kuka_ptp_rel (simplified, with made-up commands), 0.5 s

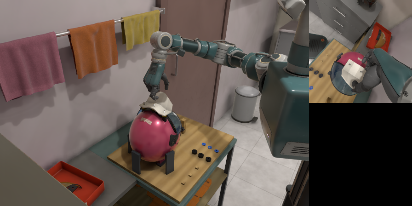R joints 65 68 -52 106 96 -93 -25, 451 -286 1146, -21 -28 -94, 43 83 -35, 38, tips 15 8 120, 16 78 111, 6 44 75, -10 41 66, -22 40 59. Torso joints 820. Base. Camera 329 646 1639, 14 -86 -50, -99 -16 0

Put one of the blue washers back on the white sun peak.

PTP_REL {A1 -15.15, A2 21.84, A3 1.38, A4 14.52, A5 17.14, A6 29.64, A7 -17.63}
GRIP(22.4)
SET_thumb({thumb_x 1.3, thumb_y 7.7, thumb_z -6.9})
SET_index({index_x 1.2, index_y -6.5, index_z -0.6})
SET_middle({middle_x 0.0, middle_y 0.0, middle_z -0.9})
